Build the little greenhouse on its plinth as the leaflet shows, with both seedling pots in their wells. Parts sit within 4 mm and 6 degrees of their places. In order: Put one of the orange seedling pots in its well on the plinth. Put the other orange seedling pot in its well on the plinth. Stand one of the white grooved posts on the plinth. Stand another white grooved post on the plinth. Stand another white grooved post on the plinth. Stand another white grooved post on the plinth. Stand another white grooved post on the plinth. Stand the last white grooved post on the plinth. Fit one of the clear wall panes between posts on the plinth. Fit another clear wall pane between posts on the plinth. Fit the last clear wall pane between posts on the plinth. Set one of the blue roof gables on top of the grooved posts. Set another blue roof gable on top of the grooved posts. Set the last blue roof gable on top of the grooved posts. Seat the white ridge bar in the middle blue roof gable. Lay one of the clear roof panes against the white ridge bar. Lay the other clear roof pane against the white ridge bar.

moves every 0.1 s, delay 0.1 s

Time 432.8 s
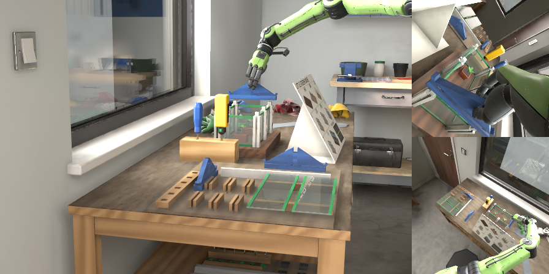C511 R549562812467594507476498403010t515535624i524559625m507559626r490537562e629484813

hold
hold
hold
R501501500
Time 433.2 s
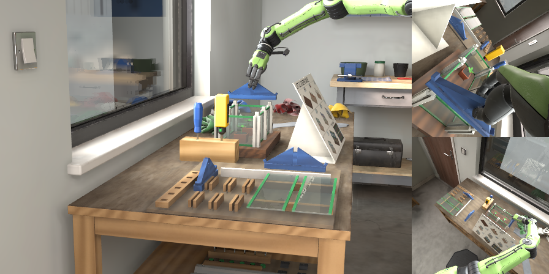C511 R549562812467594507476498403010t515535624i524559625m507559626r490537562e629484813

R502502500
hold
hold
hold
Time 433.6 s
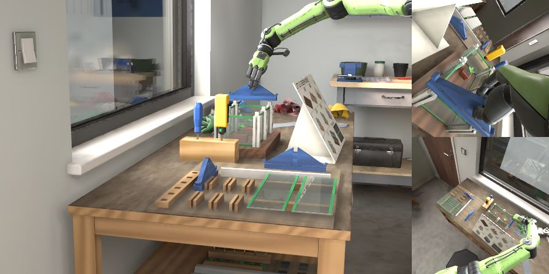C511 R550563812467594507476498403010t515535624i524559625m507559626r490537562e629484814

hold
R500500499
R500501499
R500502500e500503500
R500503500e500505500
R500503500e500505500
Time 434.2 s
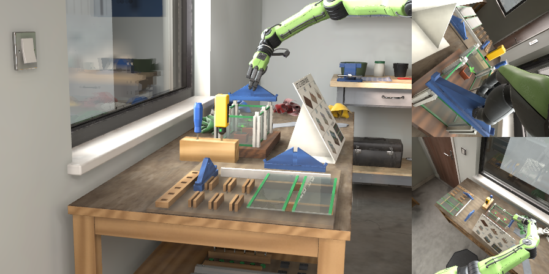C511 R550564812467594507476498403010t515535624i524559625m507559626r490537562e629485814

R500503500e500504500
R500504500e500504500
R501504499e500506500
R500504499e500505500
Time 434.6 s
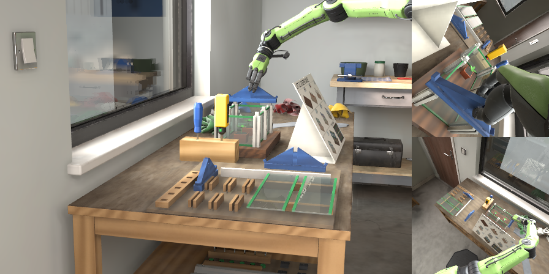C511 R549566812467594507476498403010t515535624i524559625m507559626r490537562e629487814

R500504500e500505500
R500504500e500504500
R501503500e500503500
R501502499e500503500
